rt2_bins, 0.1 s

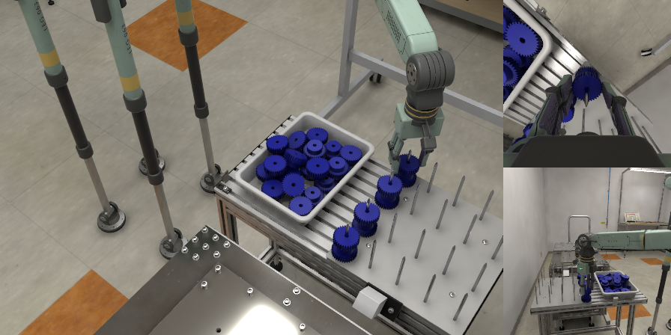R 772 -97 76, 0 0 -100, 88 47 0, 50. Base. Camera 834 -975 1016, -30 59 -75, 91 40 -4

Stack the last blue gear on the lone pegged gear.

0 128 128 128 128 128 128 125 128 128 128
